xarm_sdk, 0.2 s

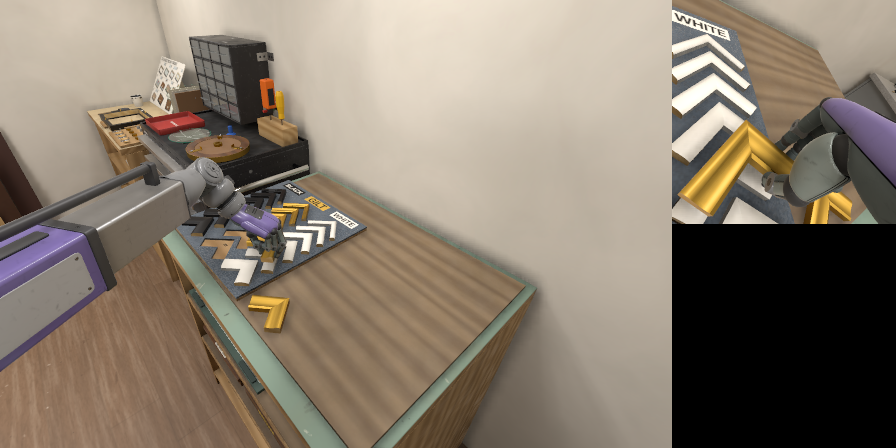R 656 328 80, 2 -2 -100, 76 -65 2, 25, tips 17 28 124, 21 68 123, 3 67 125, -8 31 78, -18 32 70. Base. Camera 395 -270 590, 51 65 -57, 79 -61 1
arm.set_servo_cartesian([655.8, 327.6, 79.6, 178.7, 0.1, 49.1])
arm.set_gripper_position(225)
arm.move_thumb(17.2, 28.2, 124.1)
arm.move_index(21.4, 68.4, 123.3)
arm.move_middle(2.7, 67.3, 125.1)
arm.move_ring(-8.4, 31.3, 78.1)
arm.move_little(-18.5, 32.3, 70.4)
base.move(0.0, 0.0, 0.0)

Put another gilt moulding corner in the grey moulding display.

arm.set_servo_cartesian([649.8, 388.5, 79.0, 179.0, -0.2, 49.4])
arm.set_gripper_position(93)
arm.move_thumb(17.9, 47.7, 118.1)
arm.move_index(21.1, 58.7, 121.5)
arm.move_middle(3.4, 57.7, 122.2)
arm.move_ring(-9.3, 31.6, 77.8)
arm.move_little(-17.4, 32.8, 70.3)
base.move(0.1, 0.1, 0.0)
